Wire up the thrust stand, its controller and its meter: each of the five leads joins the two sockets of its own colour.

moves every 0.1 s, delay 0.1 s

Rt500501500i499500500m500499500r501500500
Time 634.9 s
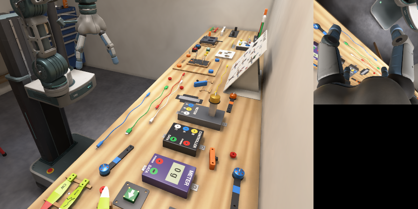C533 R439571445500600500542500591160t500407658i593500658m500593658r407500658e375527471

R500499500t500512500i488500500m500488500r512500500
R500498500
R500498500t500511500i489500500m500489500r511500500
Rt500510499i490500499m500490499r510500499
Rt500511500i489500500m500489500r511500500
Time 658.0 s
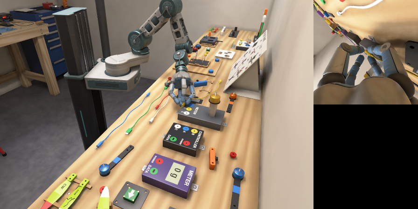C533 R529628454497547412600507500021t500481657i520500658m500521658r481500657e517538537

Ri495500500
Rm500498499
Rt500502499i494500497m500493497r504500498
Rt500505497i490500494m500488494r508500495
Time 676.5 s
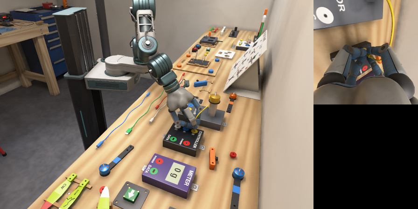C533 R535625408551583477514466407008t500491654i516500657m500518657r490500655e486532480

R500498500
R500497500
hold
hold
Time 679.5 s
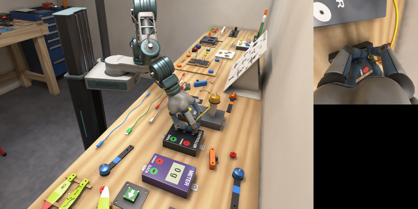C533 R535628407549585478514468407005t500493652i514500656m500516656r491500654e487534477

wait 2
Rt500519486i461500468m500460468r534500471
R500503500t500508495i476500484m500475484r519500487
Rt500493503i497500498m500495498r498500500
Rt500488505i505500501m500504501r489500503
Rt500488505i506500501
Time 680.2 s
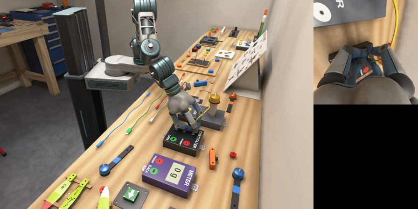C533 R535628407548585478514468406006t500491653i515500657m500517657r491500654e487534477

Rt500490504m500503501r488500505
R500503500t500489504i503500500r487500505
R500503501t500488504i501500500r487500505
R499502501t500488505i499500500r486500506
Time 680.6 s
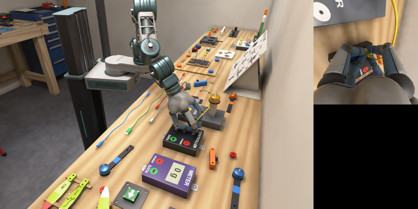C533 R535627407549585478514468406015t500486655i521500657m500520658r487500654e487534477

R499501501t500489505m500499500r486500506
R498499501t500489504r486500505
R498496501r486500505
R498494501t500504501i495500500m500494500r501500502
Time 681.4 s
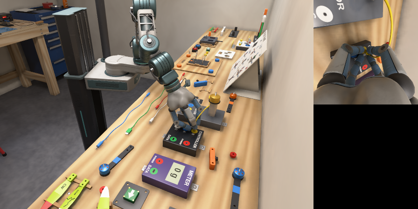C533 R534623408548585479514468406014t500483658i516500658m500516658r483500658e486532479

R500500499t500526483i462500471m500461471r537500472
R499502500t500520487i466500474m500465474r529500478
R499505500t500517490i469500477m500468477r526500481
R499508500t500514492i472500481m500471481r522500485
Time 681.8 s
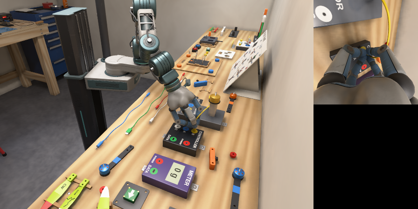C533 R535623407548585478514468406003t500491654i513500656m500512656r492500653e486532479

R499512500
R500515501m500472481
R499516501i473500481r521500485
Rt500513492i473500482m500473482r521500486
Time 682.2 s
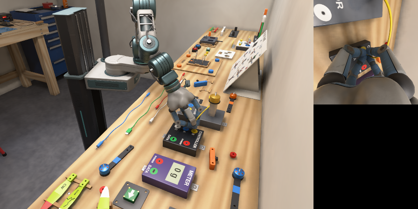C533 R535624407549584477514466407003t500490654i513500656m500512656r492500653e486532479

R499512501r520500486
R499508501m500473482r521500486
R499505501t500514491i472500481m500472481r521500485
R498504501r522500485
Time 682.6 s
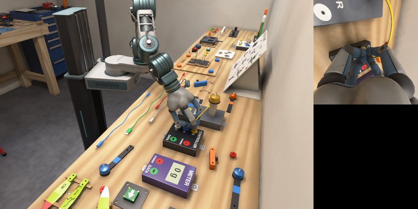C533 R535624407549584477514467407003t500490654i513500656m500512656r492500653e486532479

hold
Ri471500481
Ri471500480r522500484
hold
Rt500512493i474500483m500475483r519500487
R498504501t500502498i487500492m500488492r506500495
R498503501t500491502i503500499m500504500r491500502
R499502501t500488503i509500501m500510501r485500504
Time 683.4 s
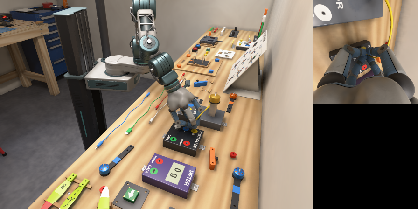C533 R535624407549584478514467407004t500490654i514500656m500512656r492500654e486532479

R498500501t500489503i510500501m500511502r487500504
R498497501i509500502m500510502
R496492502i504500501m500504501
R494487503i500500501
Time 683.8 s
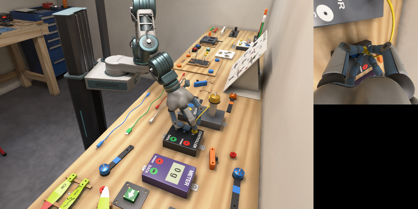C533 R534623408548585478514468406027t500478657i524500658m500524658r478500657e485531480

R493480504i499500500m500499500
R491473504
R492466510505504500500t500496500i503500499m500503500r496500500
R494462521513509499500
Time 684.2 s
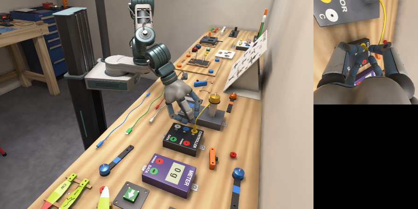C533 R531615409548585478514468406027t500477657i523500658m500524658r478500657e484528484

R501466535521514499500i503500500r496500500
R511476548528519500500
R521488555532522503500
R526498558533523505500
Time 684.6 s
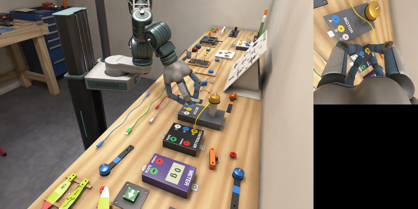C533 R531601424546588493493496400034t500473657i526500657m500527658r474500657e482523491

R529505558533524507500
R531508558532524509500
R533513556531524512500
R533520553531523514500
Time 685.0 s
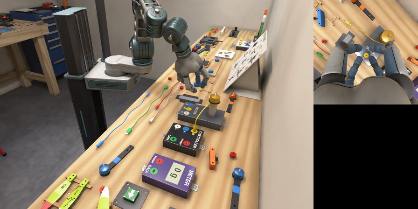C533 R543602449539590520458537417034t500473657i527500658m500527658r473500657e487524491

R534529547530523516500
R534539538529522518500
R530541528524519517500
R522535517518514514500
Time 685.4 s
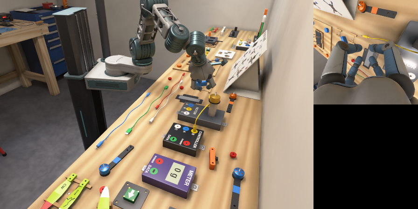C533 R559616471529582549421550463034t500473657i527500658m500527658r473500657e501534478

R513522509511509509500
R506510504
R502502501501501500500
R500500501
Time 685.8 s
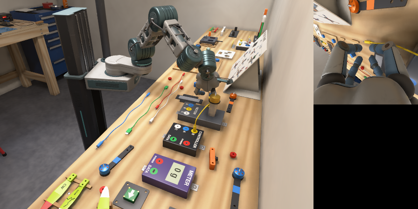C533 R563624475525578557413544479034t500473657i527500658m500527658r473500657e505540473

hold
R502502502t500502500i496500499m500496499r503500499
R505506505t500505498i492500497m500492497r508500497
R509512509500499500500t500502499i497500499m500497499r503500499
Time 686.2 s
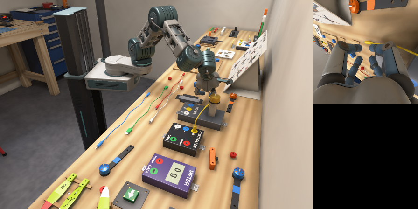C533 R564624475526578557413544479034t500474657i526500658m500526658r474500657e505540473

R512517513t500504499i494500498m500494498r506500498
R512518514t500499501i503500501m500503501r497500501
R509516512500500499500
R505513508t500498501i504500502r496500502
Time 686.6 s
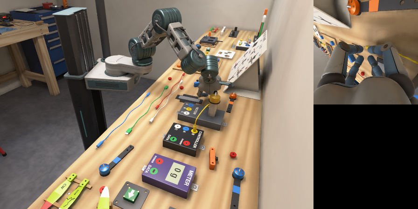C533 R569631481525578558413544478025t500477657i521500656m500522656r478500656e510543475

R502510504m500502501
R501506503t500504500i492500501m500491501r509500501
R500504501i496500500
R501504501t500505500i496500501m500497501r505500500
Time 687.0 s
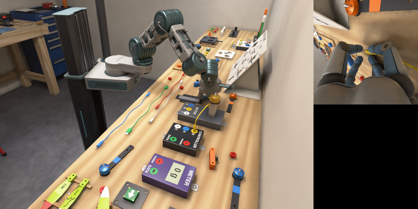C533 R570635483526578558414545478023t500478657i520500657m500520657r479500658e511544476

R500503500t500505500i497500500m500503500r504500499
Ri501500501r502500500
R500503501t500501499i498500499m500497499r503500499
Rt500502498i494500497m500492498r507500497
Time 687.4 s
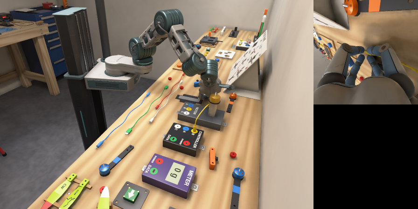C533 R570635482526578558414545478016t500483657i517500657m500518657r484500657e511544476

Rt500502498
Rm500492497
R500501500
R500497500
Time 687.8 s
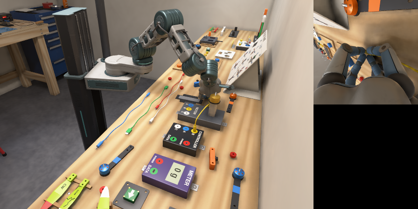C533 R570635483526578558414545478012t500485655i517500657m500516657r490500655e511544476

R500492500
R500489499m500493497
R500490499
R500494499
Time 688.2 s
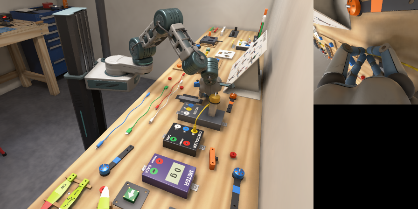C533 R570632482526578558414545478012t500485655i517500657m500516657r490500655e510543476

R500497500
hold
hold
hold
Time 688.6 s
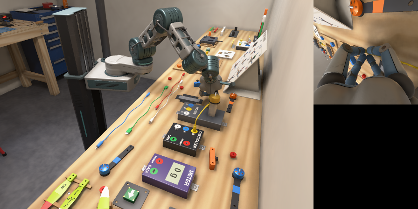C533 R570631482526577558414545478012t500485655i517500657m500515657r490500655e510542476

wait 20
R494496500499500498500e495495506
R487491500498500495500e489489510
R478486498498500492500
R471485494497500490500
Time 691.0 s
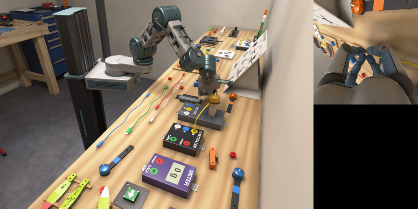C533 R567629482528577557415548477012t500485655i517500657m500515657r490500655e508540478

R467488489496500489500
R465491487496499489500
R466493484496499489500
R466495482495500489500
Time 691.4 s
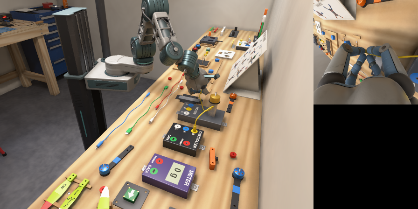C533 R552623477543574552426561474012t500485655i517500657m500515657r490500655e492531482

R468497480495500489500
R469498478495500489500
R471500475495500489500
R473502474495500490500
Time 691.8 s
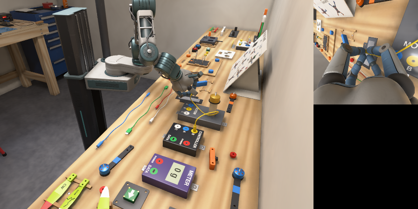C533 R540622469554570546435570469012t500485655i517500657m500515657r490500655e484529479

R475504475495501491500
R479505477495501492500
R488508485496500494500
R496510492498500497500
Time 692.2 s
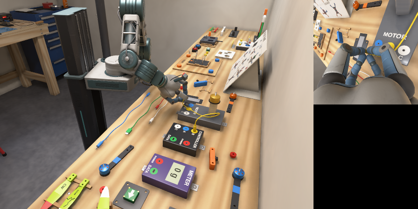C533 R529623458564565540446576464012t500485655i517500657m500515657r490500655e474531472

R500509496
R501506498
R502503499t500499500i496500498m500496498r498500500
Rt500497502i500500499m500501500r494500502
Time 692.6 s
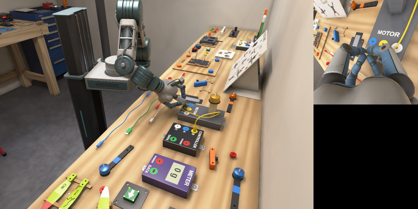C533 R529627456566564539448577463012t500485655i517500657m500515657r490500655e473534468

R501501499502499499500t500495502i502500501m500504501r491500503
R500502499505497498500i502500501m500505501r492500503
R500503497509493496500i502500501m500505501
R501503496513490494500
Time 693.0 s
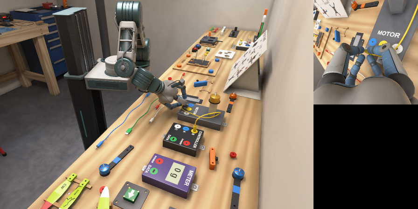C533 R529627456566562543450579464018t500481657i519500657m500518657r483500657e472536465

R500504496513490495500
R499503497509493496500m500499500r499500500
R500501500505497498500m500499500
hold
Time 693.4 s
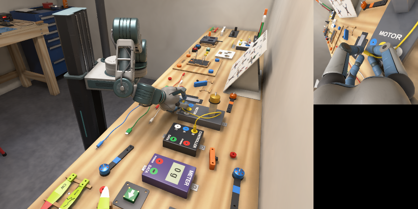C533 R529628454563549560460587472022t500480657i521500658m500521658r481500658e471548450

hold
Ri499500499
R500499501t500505500r506500499
Rr506500500
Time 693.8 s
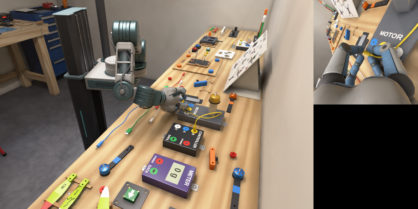C533 R529628455563547561460588473022t500480657i521500658m500521658r480500658e470549448

R500499501
Rt500501500m500498499r501500500
Rt500502498i495500498m500493497r504500497
Rt500505497i490500496m500488495r508500495
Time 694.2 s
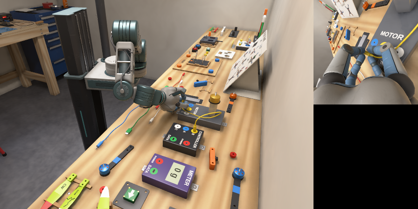C533 R529627455563547561460588473017t500484657i520500657m500520658r485500658e470549449

Rt500507496i486500493m500486493r511500493
Ri487500494m500487494r509500495
Rt500501499i491500496m500492496r503500498
Rt500503498i488500494m500489494r506500496
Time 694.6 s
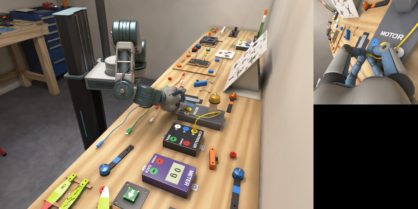C533 R529627455563547561460588473010t500488655i518500656m500517656r490500654e470549449

Rm500488494
hold
Rt500503499r506500497
hold
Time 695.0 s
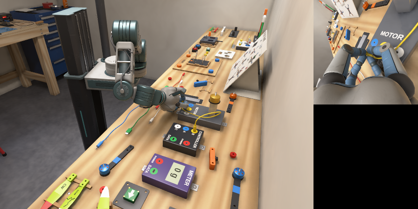C533 R529627455563547561460588473009t500489654i518500656m500517656r490500654e470549449

hold
R498497501
R497493502
R496489502497499498500
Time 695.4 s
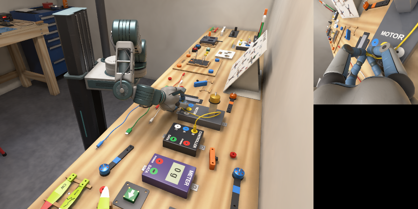C533 R528626455563547561460588473009t500489655i518500656m500517656r490500654e470548450

R495486502492499497500
R497483502483498494500
R499482502474496490500
R501482500467494489500
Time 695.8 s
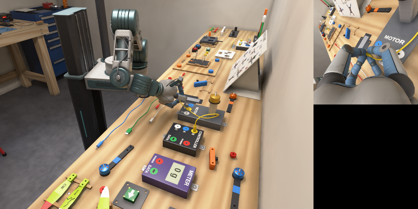C533 R527619456567555551470582451008t500489654i518500656m500516656r491500653e470537461

R501483499464493491500
R503484497463492493500
R505486495463490495500
R507490492462489497500
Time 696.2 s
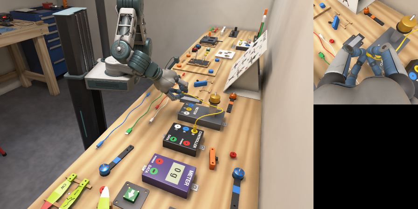C533 R528613454569567528484551416008t500489654i518500656m500516656r491500654e473528479

R508495490462489499500
R509500489463489502500
R509504489463489505500
R507508492464488507500
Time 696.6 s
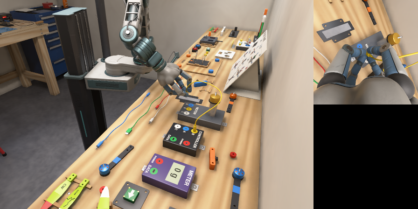C533 R532613448566575495503491400008t500489654i518500656m500516656r491500654e480521502

R505512495467488508500
R503514497474491508500
R501515499483495506500
R500512500492498503500
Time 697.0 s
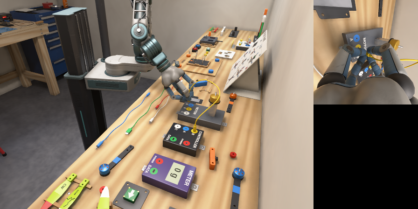C533 R533619446560575474519455413008t500489654i518500656m500516656r491500654e483520510

R500508500
hold
hold
hold
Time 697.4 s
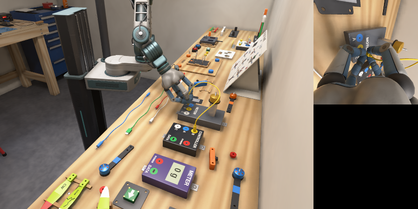C533 R533621446560575473519453414008t500489654i518500656m500516656r491500653e483521509

hold
R502502499500499502500
R503503498501499503500
R504505499502499504500
R503506499501499504500
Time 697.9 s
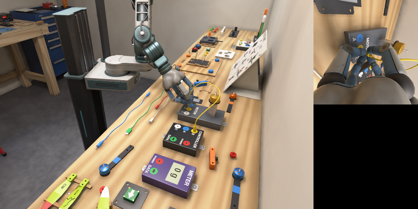C533 R534621446558577474521454414008t500489654i518500656m500516656r491500653e483521509

R502506499
R500505499500500501500
R499503500
R500502500
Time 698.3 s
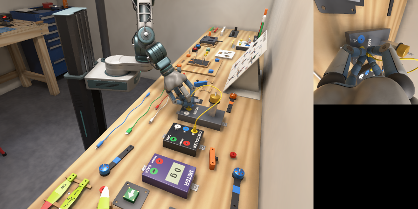C533 R535624445555580475524456413008t500489654i518500656m500516656r491500653e485521507

hold
hold
hold
hold
